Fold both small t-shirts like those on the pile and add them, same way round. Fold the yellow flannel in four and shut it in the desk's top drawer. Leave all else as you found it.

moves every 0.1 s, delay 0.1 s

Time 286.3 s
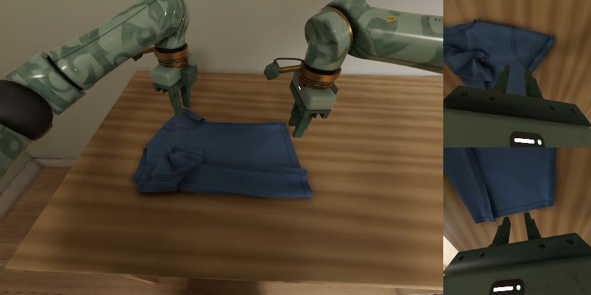C550 R549581333500600499499501600030e606524288 L478579349500600499541501591030e426544303 E503550

R499502517 L497502516502504500500
R497505532 L495505530503508500500
R497508535 L493508533503510500500
R497509531 L493509529503510500500
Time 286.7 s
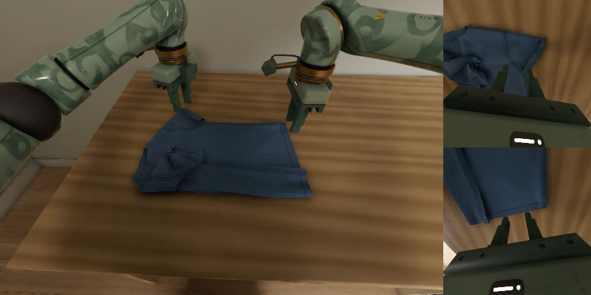C550 R548581340500600499499501600033e601525291 L477580356500600501546499589036e429545304 E503550

R498511523 L494511522503509500500
R499513518501501500500 L495513518503507500500
R500516513 L496516514502505500500
R500516509501501500500 L497517509501504501500
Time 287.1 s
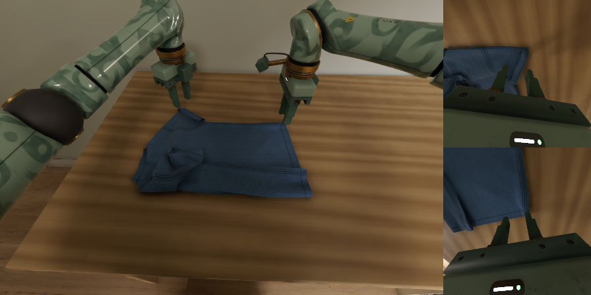C550 R547586351500600499499501600033e593528295 L474586366501600504557497582036e436548304 E503550

R500510504 L499511504501503501500
L499503501501501500500
hold
hold
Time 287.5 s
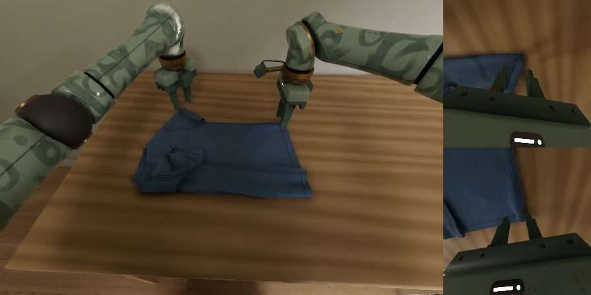C550 R547591353500600499500501600033e591530296 L474591368500600504561497579036e438550304 E503550

R500504500 L500506499
R499510500 L500511500
R499512499 L500513500
R500512498 L500512499
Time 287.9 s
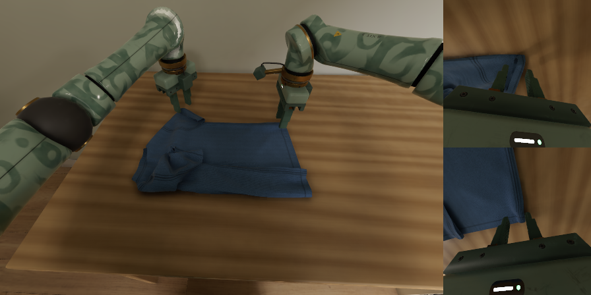C550 R547593353500600500500500600033e591532296 L473593368500600504561496580036e438552304 E503550

R500512499 L500512499
R500511499 L500511500
R499507499 L500507500
R500502499500500501497
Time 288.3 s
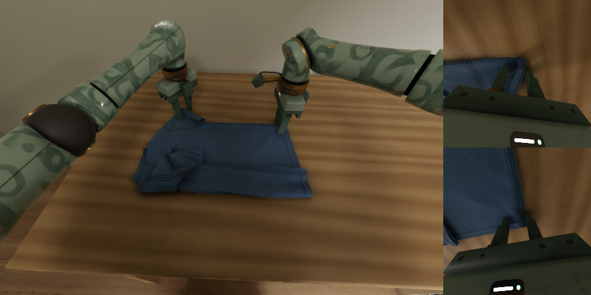C550 R547599353500600499500501600033e591535296 L473598368500600504560496580036e438555303 E503550

L500501499
R500502500500500500500
hold
hold
